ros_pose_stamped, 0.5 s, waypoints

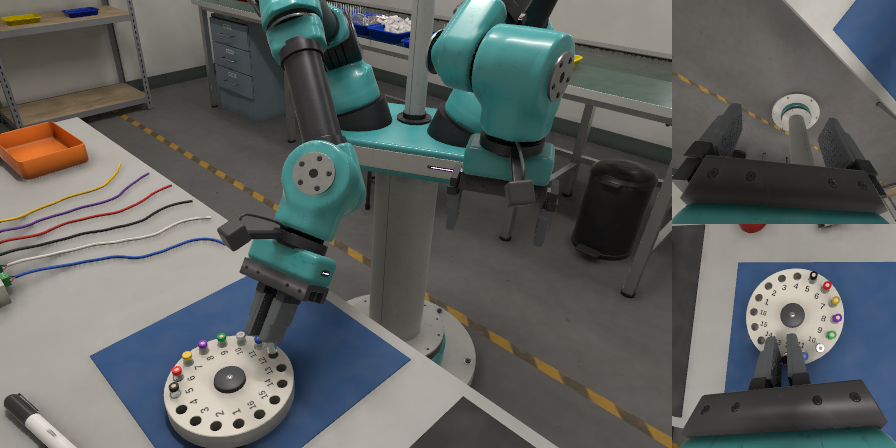R 839 27 71, 62 -14 -77, -22 -98 0, 11. L 654 257 162, 0 0 -100, 0 -100 0, 94. Camera 1232 265 500, -79 -30 -53, -36 93 0
right_pose: {position: {x: 0.8392, y: 0.0268, z: 0.0709}, orientation: {x: 0.934, y: -0.105, z: 0.338, w: 0.037}}
right_gripper: {position: 0.0110}
left_pose: {position: {x: 0.6544, y: 0.2571, z: 0.1623}, orientation: {x: 1.000, y: 0.000, z: 0.000, w: 0.000}}
left_gripper: {position: 0.0940}

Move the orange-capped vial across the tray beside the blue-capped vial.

right_pose: {position: {x: 0.8399, y: 0.0283, z: 0.0641}, orientation: {x: 0.934, y: -0.105, z: 0.338, w: 0.037}}
right_gripper: {position: 0.0080}
